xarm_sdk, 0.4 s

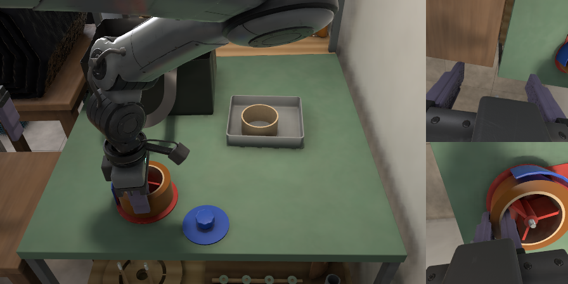R 353 -279 825, 0 0 -100, 99 10 0, 16. L 392 -27 971, 0 0 -100, 0 -100 0, 94. Camera -97 -463 1397, 73 7 -68, 4 -100 -6
right.set_servo_cartesian([353.2, -279.0, 825.0, -179.7, 0.2, 95.8])
right.set_gripper_position(143)
left.set_servo_cartesian([391.7, -27.3, 970.6, -180.0, 0.0, 0.0])
left.set_gripper_position(850)

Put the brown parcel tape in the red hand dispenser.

right.set_servo_cartesian([353.2, -279.0, 822.0, -180.0, 0.2, 95.9])
right.set_gripper_position(279)
left.set_servo_cartesian([391.8, -27.2, 970.6, -180.0, 0.0, 0.0])
